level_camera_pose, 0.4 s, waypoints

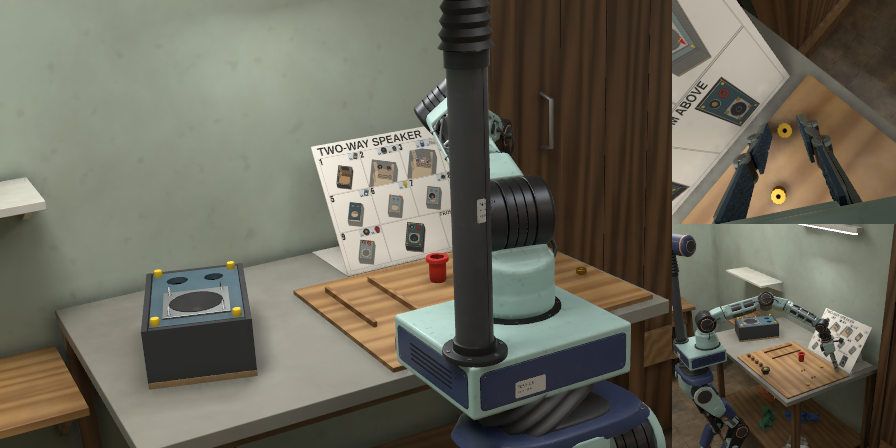R 311 760 2175, 6 94 33, 99 0 -16, 41. Base. Camera 796, -2 31 95, 100 7 0
R578690794506594533599500484041 B500500500

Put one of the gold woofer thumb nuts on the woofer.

R578690794506594534599500484010
